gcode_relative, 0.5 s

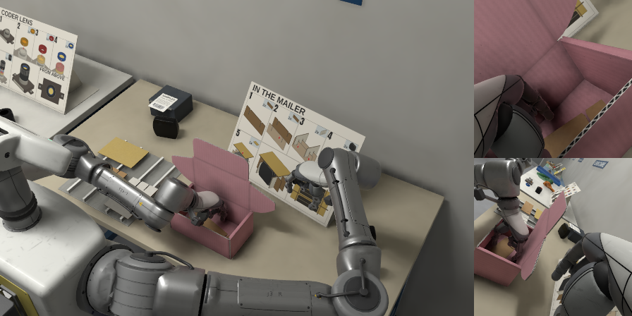R 623 -295 215, 3 18 -98, 21 96 18, 37, tips 13 14 134, 16 87 135, 7 47 80, -11 43 71. L 553 -51 21, 1 0 -100, -97 25 -1, 44, tips 12 -10 134, 16 -93 136, 7 -47 80, -11 -44 71. Base. Camera -267 -675 1257, 61 40 -68, 53 -85 -1

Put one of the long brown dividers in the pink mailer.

T1 G91 G1 X0.0 Y0.0 Z0.0 A0.0 B0.0 C0.0 S36.2
T2 G91 G1 X0.1 Y0.2 Z-4.8 A0.0 B0.0 C0.0 S44.3
